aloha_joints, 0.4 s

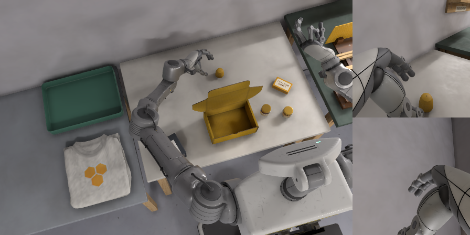R joints 9 57 -12 124 -49 -18 27, 615 -318 483, 95 -27 18, 19 91 38, 77, tips 11 5 134, 25 97 136, 7 98 135, -11 44 71. L joints 69 37 -99 61 4 21 119, 751 25 130, -17 -58 -80, -85 49 -17, 65, tips 12 -10 134, 25 -91 136, 7 -92 135, -11 -43 71. Torso joints 823. Base. Camera -37 299 1561, 37 -4 -93, -26 -96 -6
[1.198, 0.646, -1.724, 1.069, 0.071, 0.370, 2.068, 0.63, 0.012, -0.010, 0.134, 0.025, -0.091, 0.136, 0.007, -0.092, 0.135, -0.011, -0.043, 0.071, 0.166, 0.992, -0.214, 2.165, -0.861, -0.312, 0.467, 0.74, 0.011, 0.005, 0.134, 0.025, 0.097, 0.136, 0.007, 0.098, 0.135, -0.011, 0.044, 0.071, 0.823, 0.000, 0.000, 0.000]

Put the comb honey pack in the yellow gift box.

[1.263, 0.378, -1.955, 0.608, 0.112, 0.667, 2.090, 0.63, 0.012, -0.010, 0.134, 0.026, -0.092, 0.135, 0.007, -0.092, 0.135, -0.011, -0.043, 0.072, 0.123, 0.872, -0.255, 2.167, -0.591, -0.496, 0.642, 0.74, 0.011, 0.004, 0.134, 0.026, 0.097, 0.136, 0.007, 0.098, 0.135, -0.011, 0.044, 0.071, 0.823, 0.000, 0.000, 0.000]
